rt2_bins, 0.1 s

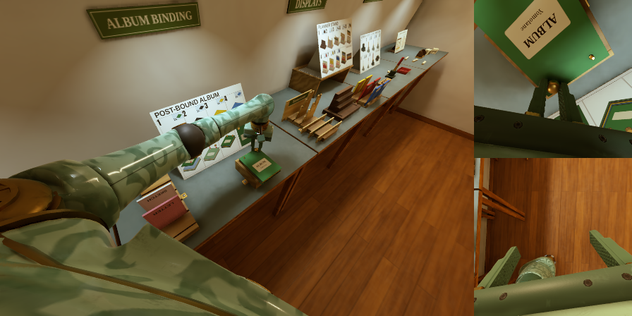R 305 -433 421, 42 -10 -90, -21 -98 1, 110. L 596 169 89, 0 -1 -100, -20 98 0, 19. Base. Head 26 49. Camera 112 33 590, 59 28 -75, 43 -90 0

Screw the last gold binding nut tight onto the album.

0 128 128 128 128 128 128 0 128 128 128 128 128 88 255 128 128 128 128 128
